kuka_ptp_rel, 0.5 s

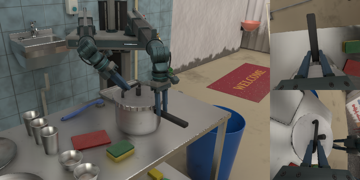R joints -14 208 225 41 -87 38, 835 182 999, -11 65 -75, 47 70 54, 13. L joints 10 237 237 -4 -85 -145, 932 337 941, 8 8 -99, 71 -71 0, 28. Torso joints 690. Camera 1864 273 1455, -91 -5 -41, -5 100 0

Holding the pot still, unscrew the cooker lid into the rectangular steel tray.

R: PTP_REL {A1 -0.37, A2 -1.0, A3 -1.2, A4 -0.44, A5 5.69, A6 -19.36}
R: GRIP(0.3)
L: GRIP(0.0)
